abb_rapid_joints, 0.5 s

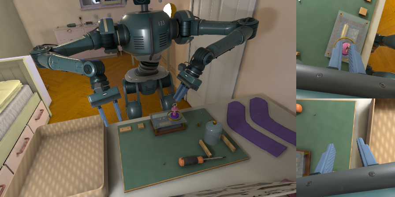R joints 79 66 -85 118 -114 64 40, 488 -249 183, 47 15 -87, 29 -96 -1, 44. L joints 93 45 -104 117 -86 46 -15, 404 45 174, 7 -55 -84, -99 -11 0, 14. Torso joints 406. Base. Camera 993 -201 590, -82 15 -55, 23 97 -7
T_ROB_R: MoveAbsJ [79.2,66.3,-84.6,118.5,-113.7,64.0,39.7], vmax, fine, tool0;
T_ROB_R: g_MoveTo 44.2;
T_ROB_L: MoveAbsJ [92.7,44.7,-103.5,117.3,-85.7,46.2,-14.7], vmax, fine, tool0;
T_ROB_L: g_MoveTo 13.8;
Set_torso [405.7];
Set_base [0.0,0.0,0.0];

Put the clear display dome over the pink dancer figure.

T_ROB_R: MoveAbsJ [79.1,66.3,-84.6,118.5,-113.8,64.0,39.7], vmax, fine, tool0;
T_ROB_L: MoveAbsJ [97.3,48.1,-106.2,114.4,-92.9,46.5,5.3], vmax, fine, tool0;
T_ROB_L: g_MoveTo 27.8;
